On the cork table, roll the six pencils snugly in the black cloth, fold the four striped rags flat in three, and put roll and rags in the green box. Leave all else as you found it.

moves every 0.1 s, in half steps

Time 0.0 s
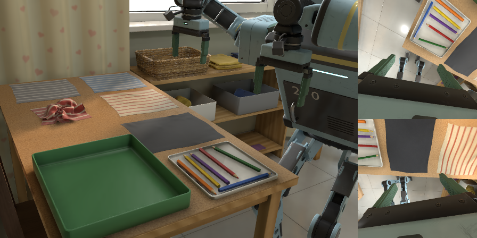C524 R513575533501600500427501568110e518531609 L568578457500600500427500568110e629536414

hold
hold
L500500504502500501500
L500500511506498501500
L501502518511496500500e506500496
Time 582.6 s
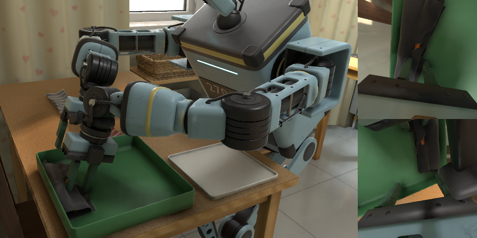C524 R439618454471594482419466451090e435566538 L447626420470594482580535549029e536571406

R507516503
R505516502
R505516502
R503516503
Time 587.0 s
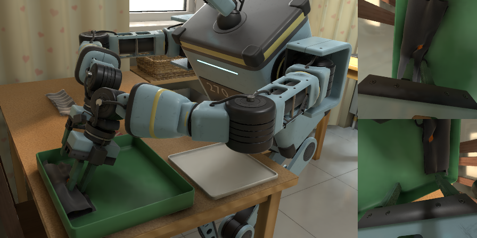C524 R442625455471594483419467451090e435569539 L446626420462590477577544547018e538572404

L500506500502500496500
L500506500502500495506
L500504500504500491500
L502506501507500488505
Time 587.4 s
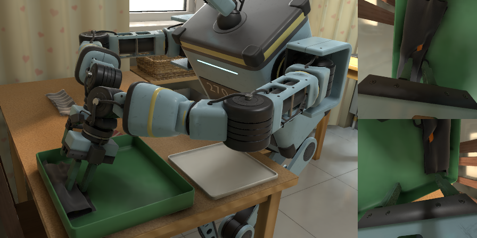C524 R442625455471594483419467451090e435569539 L446625420466592479579540548030e537572405

L502506501507500488500
L502506501507500488505
L502504501507500490500
L502504501506500492507
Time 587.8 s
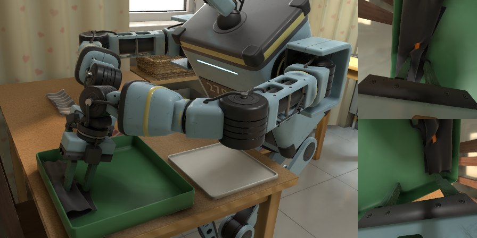C524 R442625455471594483419467451090e435569539 L446626420473595484581531549040e535572407

L502504501504500491500
L502506501504500491505
L502506501506500492500
L502506501506500492500
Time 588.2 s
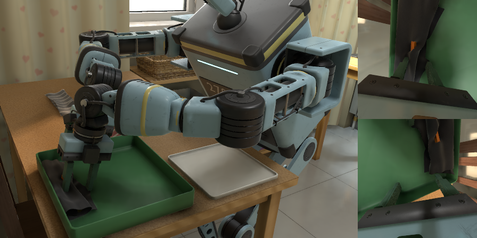C524 R442625455471594483419467451089e435569539 L447626420478597487583526550046e533572408

hold
L500502500502500496500
hold
L498502499501500498503
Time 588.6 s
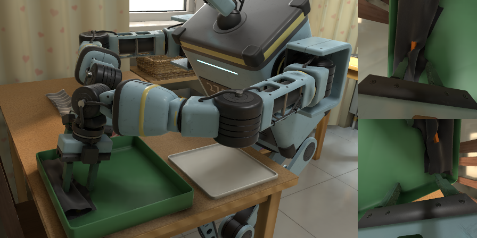C524 R442625455471594483419467451090e435569539 L447626420481597489583523550046e532572409

hold
hold
L498504499500500500497
hold
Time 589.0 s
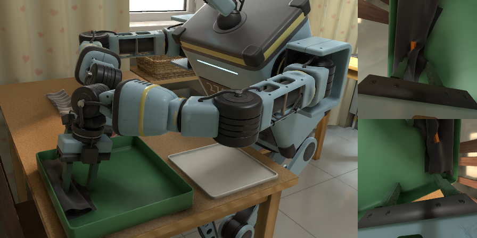C524 R442625455471594483419467451090e435569539 L447626420481597489583522550045e532572409

hold
hold
hold
R498496499 L500490500
R498484499 L502480501500500500497
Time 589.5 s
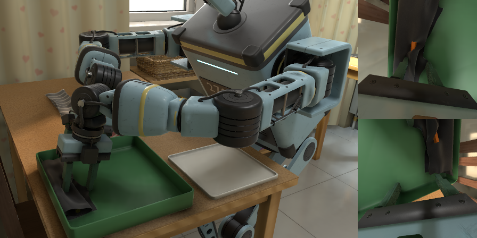C524 R442625455471594483419467451090e435569538 L447626420481597489583522550045e532572409

R500474500 L504474502
R502470501499500502497 L505476502
R499472502500500500500 L506480501499504497500
R499476502501500498494 L509486500500510496500
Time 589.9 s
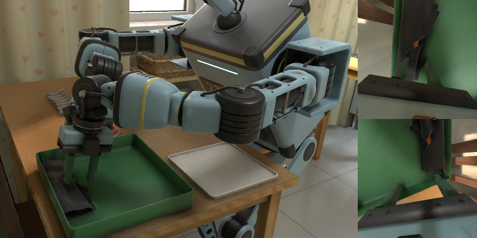C524 R442619455471594483420466451087e435566539 L448621421481598488584522549042e533569408

R499478506502500496500 L511488500501516494500
R501476507502500495490 L513488499499522493500
R501478512506500492500 L513488499500528491503
R501480513506500492488 L513490499500532491500
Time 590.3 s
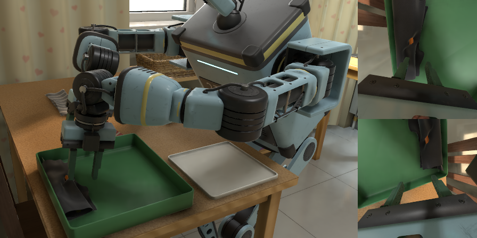C524 R442614457475596485418471451071e435564540 L451618421485598491592518535046e534568408

R501480513507500490500 L512494499500532491500
R502482516507500488485 L507496499500532491500
R503484519508500486500 L504498502499530493500
R500484520508500486500 L502500501498530495500
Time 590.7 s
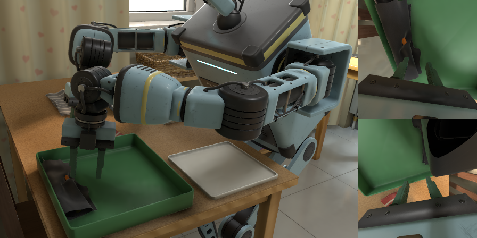C524 R442610460482598489416479450044e434563541 L453617420488599493598512515045e534567408

R501490512 L500502500498532495500e497492503
Re500494500 L500502500498534495500
R500500500 L500502500500534496500
L500502500500534496500
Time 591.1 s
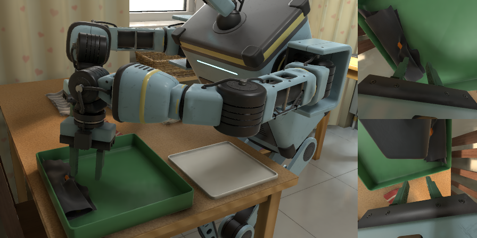C524 R442608462487599492415484449044e434562542 L453617421491599494599509490045e533566408

R499502502501500498500 L502504501498534495500
L500504500497536497500
L500504500499534497500
L500504500500532496500
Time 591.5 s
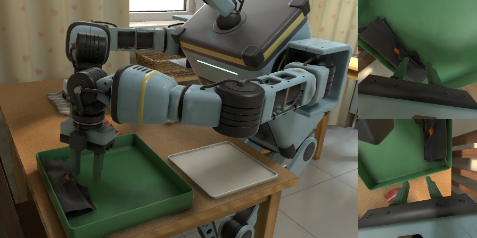C524 R442608462487599492415485449044e434562542 L453618421492600495592505462045e532566409

L500504500500532496500
L500504500500530496500
L500506500502530496500
L500508500502530496500
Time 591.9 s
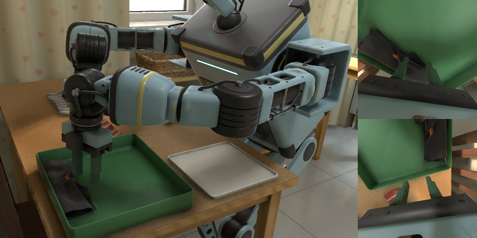C524 R442608462487599492415485449044e434562542 L453619421495600497581502441045e531567410

L500510500500528496500
L498510499500528496500
L498512499502530496500
L500512500502528495500e492500508
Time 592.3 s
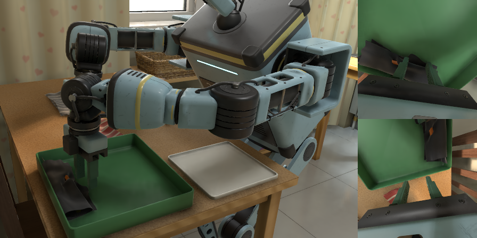C524 R442608462487599492415485449044e434562542 L453621421497600498566500425045e530569411

L500512500502524496500e493498506
R500500500 L498508499502520496500
L499508497501514498500
L500506500503510499500
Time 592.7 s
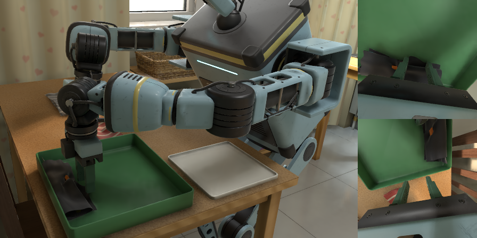C524 R442608462487599492415485449044e434562542 L452623420500600499554500416045e529569413

L500502500
hold
hold
L499504497
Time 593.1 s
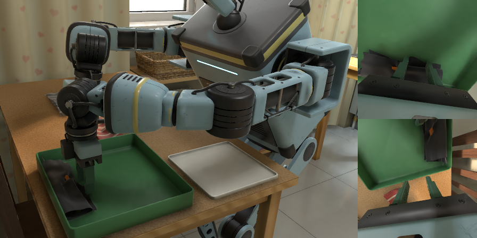C524 R442608462487599492415485449044e434562542 L452624420500600500552500414045e529569413

L499508493
L499510493
L501510494
L500510496
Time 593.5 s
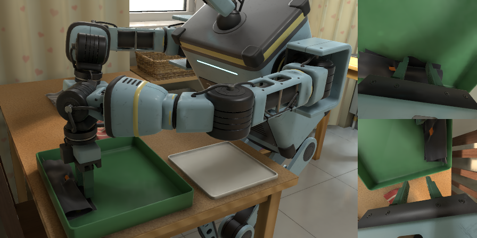C524 R442608462487599492415485449044e434562542 L452626419500600500552500414045e529570413

L499510497
L500508500
L500508500498500499497
L500506500498500499509
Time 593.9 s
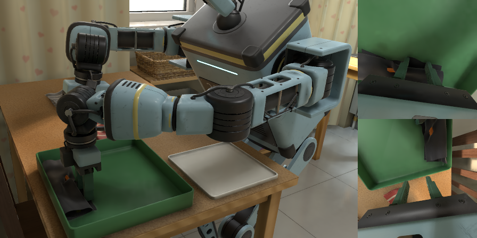C524 R442608462487599492415485449044e434562542 L452627419500600500552500414042e529571413

L500502500500500500500
hold
hold
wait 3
L500502500
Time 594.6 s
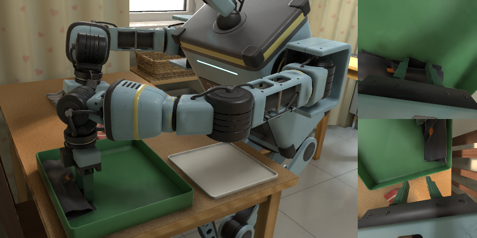C524 R442608462487599492415485449044e434562542 L452628419500600500552500414044e529571413

L500506500
L500510500
hold
hold
hold
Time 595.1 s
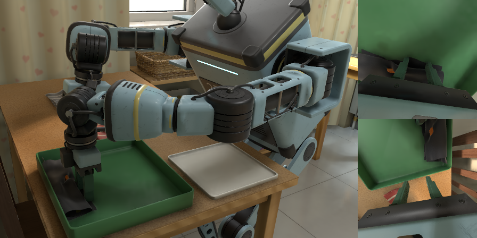C524 R442608462487599492415485449044e434562542 L452628419500600500552500414044e529571413

L500508500
hold
L500506500
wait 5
L502508501500500500500
hold
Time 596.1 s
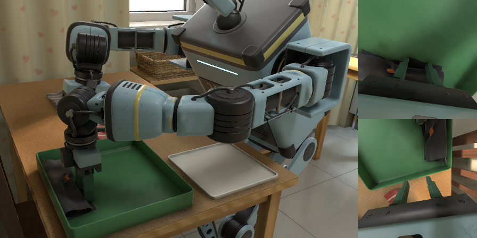C524 R442608462487599492415485449044e434562542 L452628419499600500552501414044e529571413

L500506500
hold
L502508501500500500500
hold
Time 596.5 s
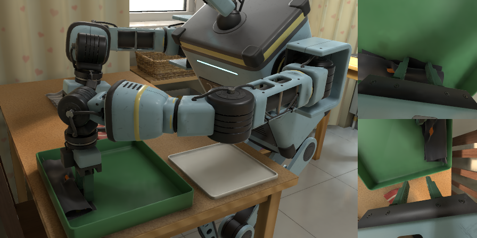C524 R442608462487599492415485449044e434562542 L452628419499600500552501414044e529571412

hold
L500506500
hold
hold
hold
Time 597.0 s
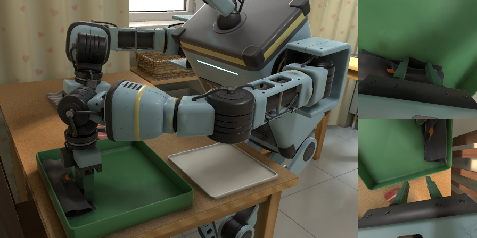C524 R442608462487599492415485449044e434562542 L452628419499600500552501414044e529571412

L500508500503500499500
hold
hold
hold
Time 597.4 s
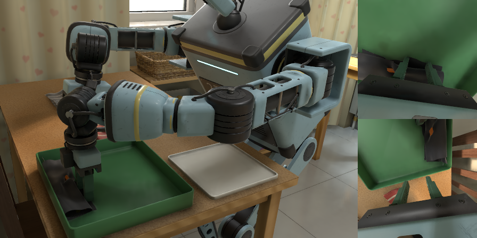C524 R442608462487599492415485449044e434562542 L452628419499600501552501414044e529572413

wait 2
L503506499
hold
L500506500
hold
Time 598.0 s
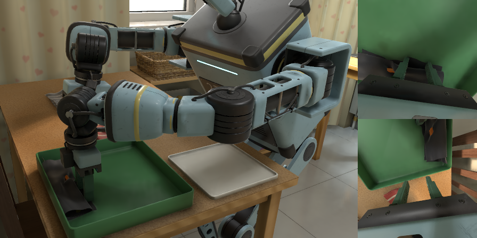C524 R442608462487599492415485449044e434562542 L452628419499600501552502414044e529572412

hold
L500506500502500501495
L500508500
L502508501500500500500
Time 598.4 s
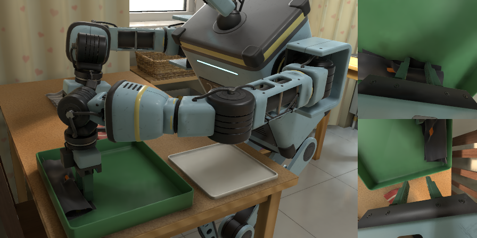C524 R442608462487599492415485449044e434562542 L452628419499600502552502415039e529572412

hold
L500508500500500500495
hold
hold
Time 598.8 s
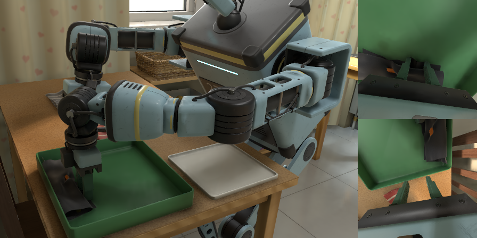C524 R442608462487599492415485449044e434562542 L452628419498600501552501414035e529572412

L501508498503500499500
hold
hold
L502508501
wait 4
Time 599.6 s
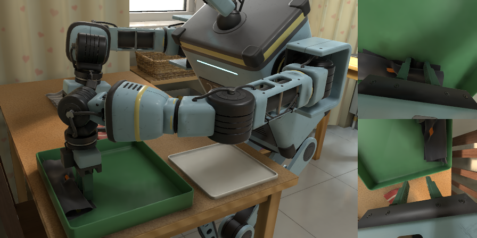C524 R442608462487599492415485449044e434562542 L452628419499600501552502414035e529572412

hold
hold
hold
hold
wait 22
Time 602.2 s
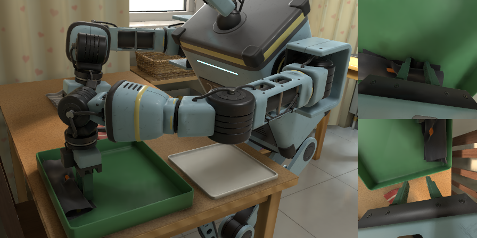C524 R442608462487599492415485449044e434562542 L452628419499600501552502414035e529572412

hold
hold
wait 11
L501506498500500500494
hold
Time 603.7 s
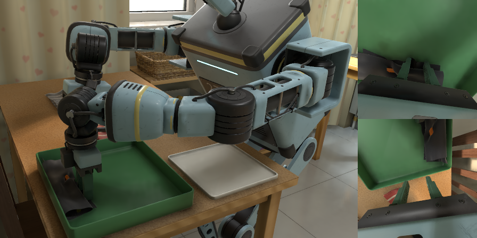C524 R442608462487599492415485449044e434562542 L452628419499600501552502414028e529572412

L500508500
hold
L500508500503500499495
hold
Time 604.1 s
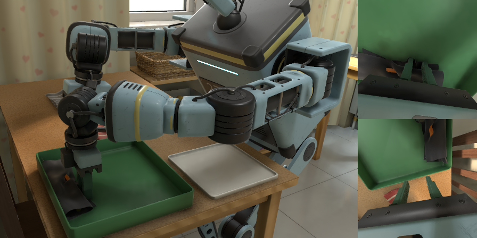C524 R442608462487599492415485449044e434562542 L452628419499600501552502415024e529572412

L502508501500500500495
hold
L500508500500500500495
L500506500503500499500
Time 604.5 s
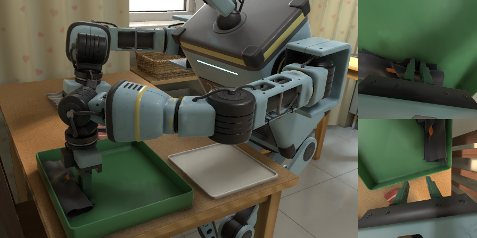C524 R442608462487599492415485449044e434562542 L452628419498600501552501415014e529572412

L500508500503500499493
L500508500500500500493
L502508501500500500500
hold
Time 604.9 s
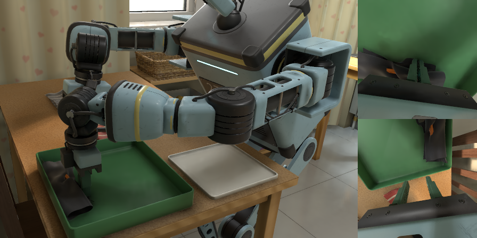C524 R442608462487599492415485449044e434562542 L452628419498600501552502414005e529572412

hold
hold
hold
L502506501
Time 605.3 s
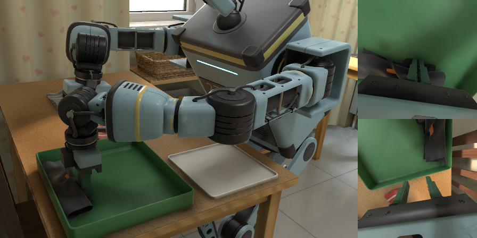C524 R442608462487599492415485449044e434562542 L452628419498600501552502414005e529572412

hold
L500508500501500498495
hold
hold
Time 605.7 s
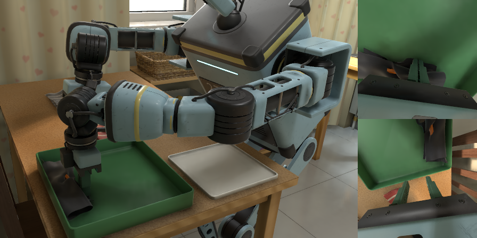C524 R442608462487599492415485449044e434562542 L452628419499600501552502414002e529572412

L503506499
hold
L503508499
hold
hold
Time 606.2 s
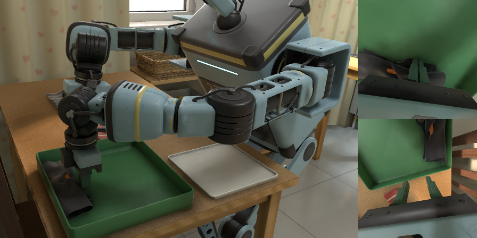C524 R442608462487599492415485449044e434562542 L452628419499600501552502414002e529572412

hold
L504500502
L505498504
L505496504
L504492506
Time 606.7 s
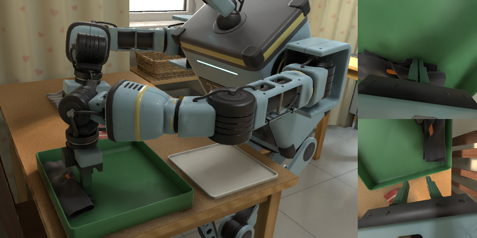C524 R442608462487599492415485449044e434562542 L453628419499600501552502415002e530572412

L504490506
L502490505
L499488502
L497488503499500502500
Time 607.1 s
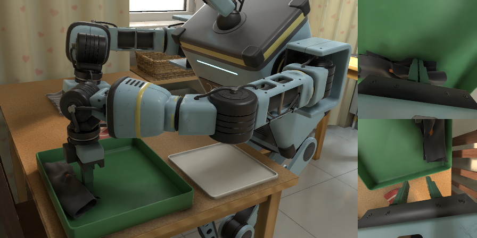C524 R442608462487599492415485449044e434562542 L453625420499600501552502415002e530571411

L497488503497500503500
L497488503497500503500
L497488503497500503500
L497490503496500505500
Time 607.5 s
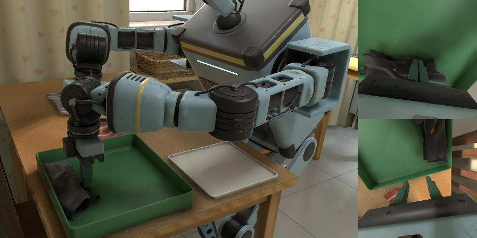C524 R442608462487599492415485449044e434562542 L453623421497600499552501415002e530569411

L497490501496500505500
L497488501497500503500
L497486501498500504500
L497486503498500504500
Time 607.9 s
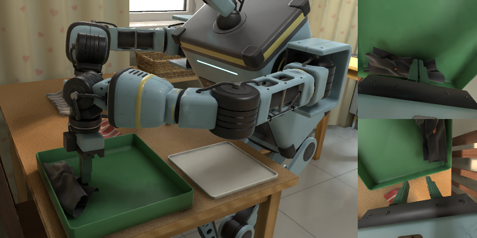C524 R442608462487599492415485449044e434562542 L452620421494600497552500414002e531568410

L497486501498500504500
L497486503498500505500
L496486500496500505500
L496486500497500503500
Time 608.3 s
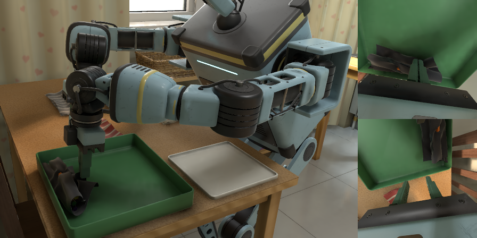C524 R442608462487599492415485449044e434562542 L451617422491599495552500415002e531567410

L497488503498500504500
L497490501
L498492499499500502500
L499494502
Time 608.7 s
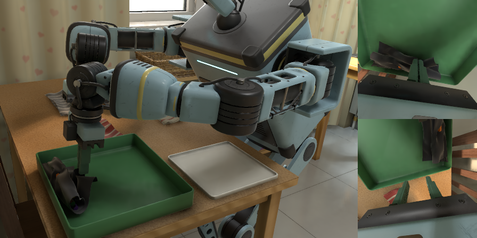C524 R442608462487599492415485449044e434562542 L450615422489599494552501415002e532566410

hold
L500498500
hold
hold
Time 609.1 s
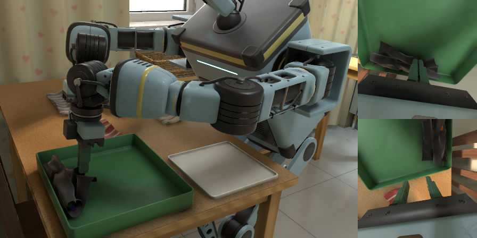C524 R442608462487599492415485449044e434562542 L450614422489599494552500415002e532565410

hold
hold
hold
hold
